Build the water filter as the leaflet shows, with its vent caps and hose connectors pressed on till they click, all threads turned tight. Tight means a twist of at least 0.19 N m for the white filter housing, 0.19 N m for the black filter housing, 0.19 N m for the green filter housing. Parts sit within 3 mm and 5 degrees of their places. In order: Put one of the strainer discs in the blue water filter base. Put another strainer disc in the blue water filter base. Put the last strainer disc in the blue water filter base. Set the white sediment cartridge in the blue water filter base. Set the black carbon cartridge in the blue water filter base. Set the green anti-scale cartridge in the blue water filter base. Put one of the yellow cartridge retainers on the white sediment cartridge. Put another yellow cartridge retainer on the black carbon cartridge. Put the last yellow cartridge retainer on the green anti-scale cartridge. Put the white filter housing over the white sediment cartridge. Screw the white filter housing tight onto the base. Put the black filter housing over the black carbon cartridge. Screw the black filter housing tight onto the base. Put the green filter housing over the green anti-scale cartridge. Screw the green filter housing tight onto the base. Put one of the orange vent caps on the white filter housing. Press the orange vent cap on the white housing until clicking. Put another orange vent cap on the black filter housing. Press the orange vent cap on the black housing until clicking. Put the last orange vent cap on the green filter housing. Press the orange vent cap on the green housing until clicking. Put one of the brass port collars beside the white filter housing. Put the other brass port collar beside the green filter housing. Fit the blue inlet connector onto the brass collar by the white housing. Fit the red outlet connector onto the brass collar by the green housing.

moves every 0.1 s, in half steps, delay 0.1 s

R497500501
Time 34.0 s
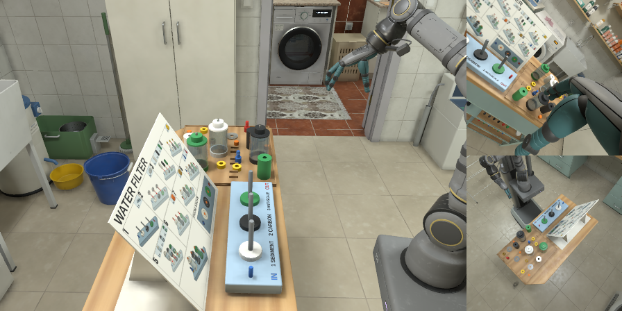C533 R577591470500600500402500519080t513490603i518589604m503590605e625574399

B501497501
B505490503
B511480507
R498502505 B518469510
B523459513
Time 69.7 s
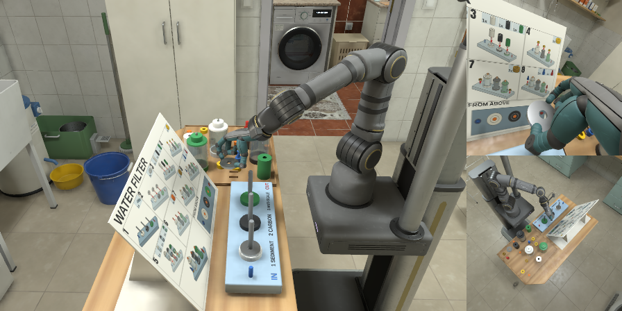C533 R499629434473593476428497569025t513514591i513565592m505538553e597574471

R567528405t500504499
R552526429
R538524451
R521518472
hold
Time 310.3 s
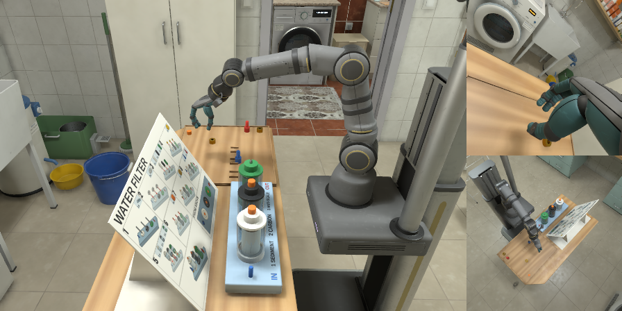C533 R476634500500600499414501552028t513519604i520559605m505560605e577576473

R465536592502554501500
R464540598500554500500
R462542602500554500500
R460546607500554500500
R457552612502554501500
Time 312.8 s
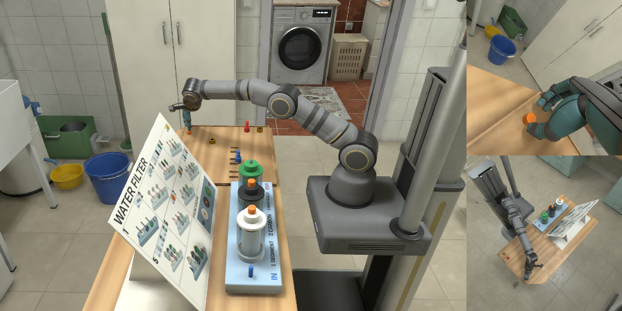C533 R458661548500600500475500597028t513519604i520559605m505560605e539610491

R502524501
R502522501t500502500i500497500m500498500
R500516500500498500500i500499500m500499500
R500510500t500506499i500497499m500498499
R500506500t500504500i500496500m500496500
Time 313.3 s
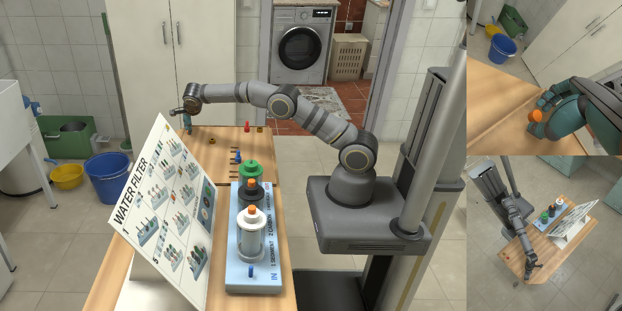C533 R458665548500600500475500597026t513520604i520558605m505559605e539610491

R500504500500500500500t500503500
R500502500500502500500t500502501i500497501m500497501
R500500500t500503500i500496500m500496500
Rt500503500i500495500m500495500
R500496500t500504500i500494500m500495500
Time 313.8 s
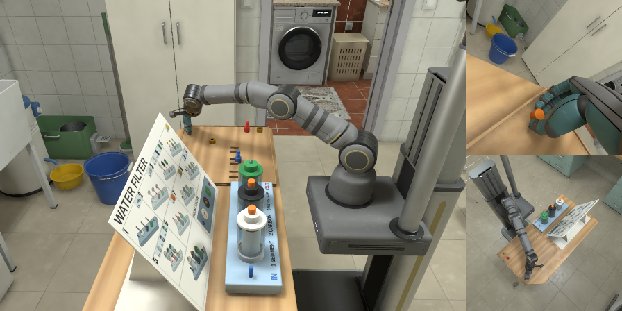C533 R458666548500600500475500597016t513525604i520553606m505554605e539610491

R500488500t500499500i500499500m500495500
R501476498t500502499i500498499m500500499
R500460485500498500500t500507498i499497499m500499499
R501446465500494500500t501511497i499496499m500498499
R500436432500490500500m500497499
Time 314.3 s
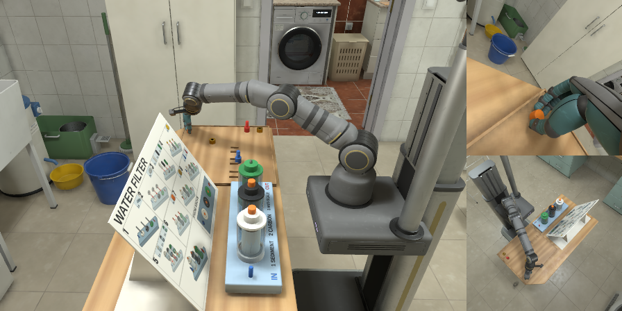C533 R458663548500600500475500597013t513525604i520550605m505551605e539610491

R502432404500484500500i499495498m500495498
R506432380500480500500i499494498
R510434366498474499500t501509498
R516438360498470499500e560422450
R522440356498466499500t501510497i499494498e566426456
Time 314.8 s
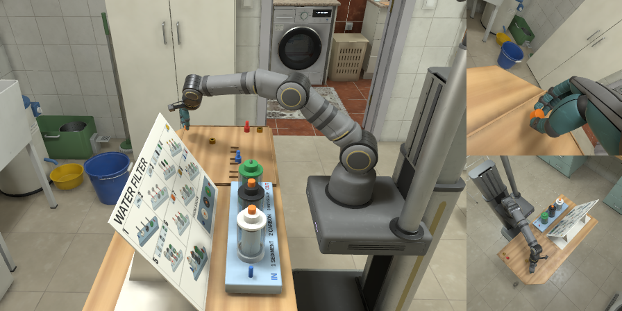C533 R459651531499600500466499594011t513527604i520550606m506551605e545597482

R530444358500462500500
R535444356500460500500
R542448359501458498500
R547448359499456497500
R555450360499454497500
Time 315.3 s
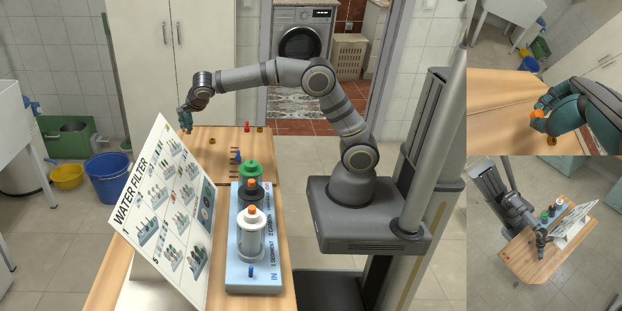C533 R464640503499600500444499583011t513527604i520550605m506551605e558584474

R561452365498454499500
R570452367498454499500
R574454371498454499500
R581454374498456499500
R588456380498458499500
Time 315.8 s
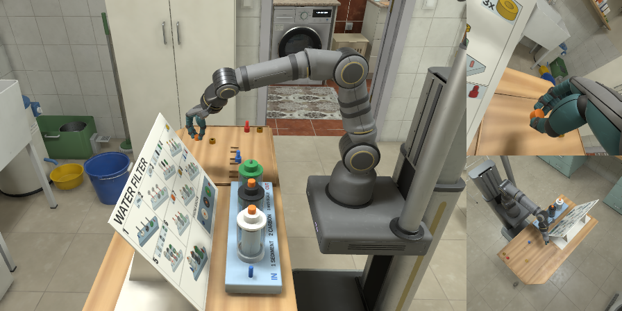C533 R475631477499600500422500562011t513527604i520550605m506551605e575576468

R594458385500460500500
R603460391501464498500
R609464396501468498500
R612468404499472497500
R609478416499478497500
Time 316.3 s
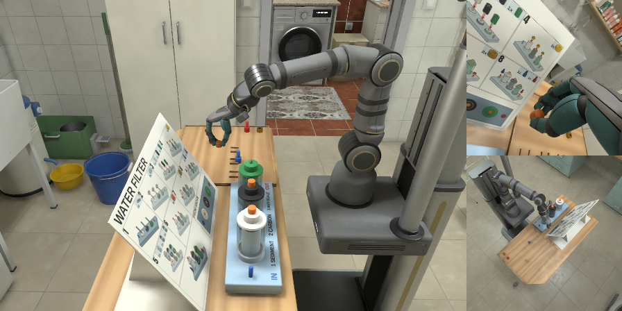C533 R493623455499600500409499540011t513527604i520550605m506551605e594574466

R600488431498482499500
R577504452499488497500
R554514469498492499500
R529514485
hold
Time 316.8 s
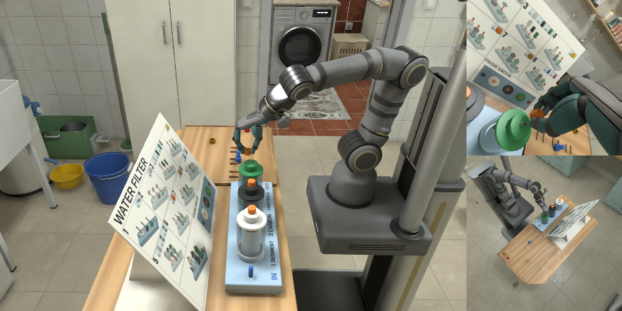C533 R511621442500600500404500529011t513527604i520550605m506551605e609576466

hold
R499502502
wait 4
R497500503
hold
hold
R498502504501500503500
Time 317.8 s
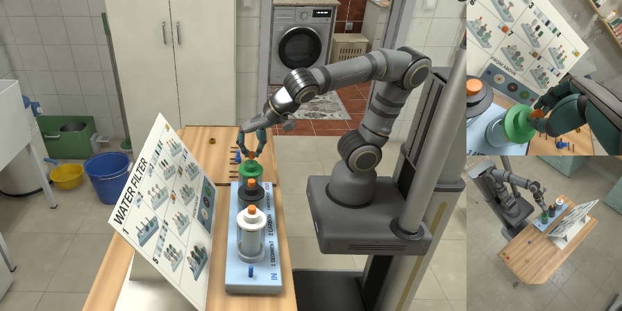C533 R512623441500600499404500529011t513527604i520550605m506551605e611576466

R499504502502500505500
R499508502
R500510500503500503500
R497512501
R497514501
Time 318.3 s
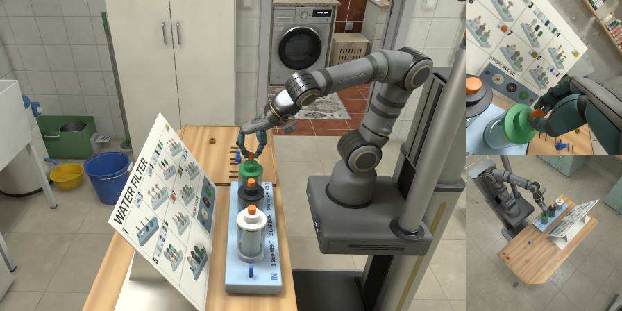C533 R512624441497600501404497529011t513527604i520550605m506551605e612576466

R497512501
R499512502
R499510502
R499508502
hold
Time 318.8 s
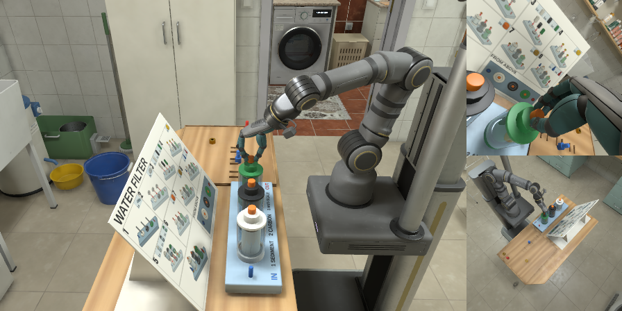C533 R512626441497600501404497528011t513527604i520550605m506551605e611576466

hold
hold
R499500502500498500500t502508498i499496499
R499500502500496500500t501503500i500499500m500499500
Rt500499500i500501500m500501500
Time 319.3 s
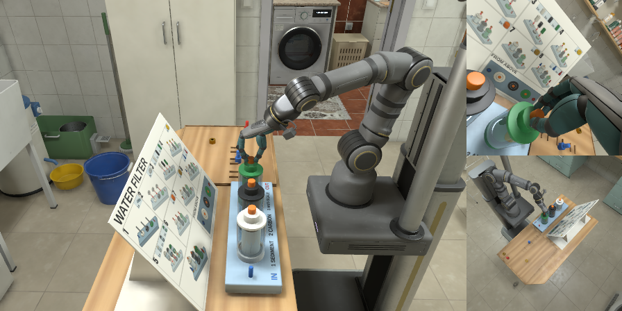C533 R512627441497600501404497528012t514526604i520551606m506551605e612576466

R497498501500496500500t499499500i500501500m500502500
R497492501499496497500t499498500i500502500m500502500
R497484501t500498500i500502500m500503500
R499480502498500495500t500495500i500506500m500505500
R497478503498500495500t500497500
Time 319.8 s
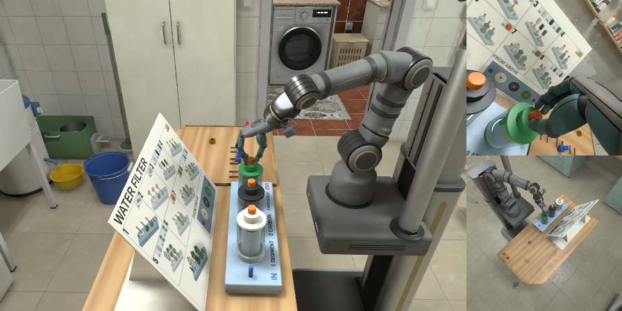C533 R512626441498600501403498526017t513524605i520553606m506554605e611576466

R489482506
R478490510
R470496513
R469502515
R474506513
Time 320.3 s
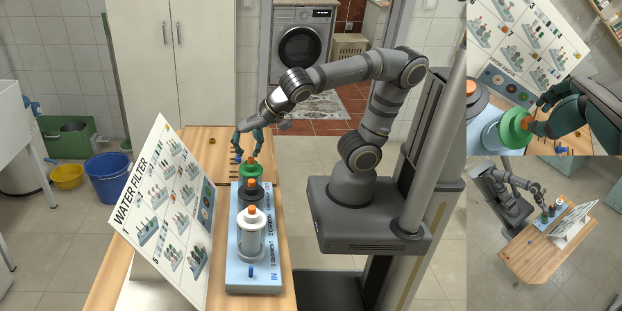C533 R510623442500600500403500526024t513521605i520558606m506558605e609576466

R485508509
R494510504
R497512501
R497514501
R497516501
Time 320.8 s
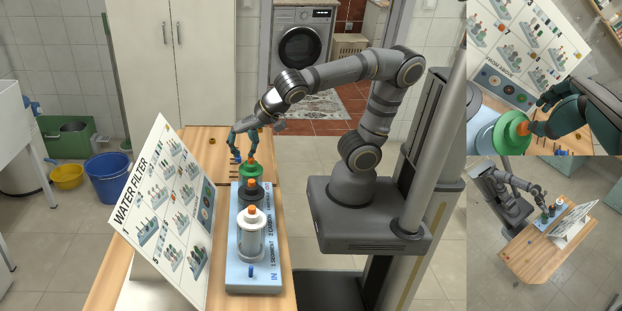C533 R507624443500600500403500526024t513521605i520558606m506558605e607575466

R497520501t500499500
R497524501
hold
hold
hold
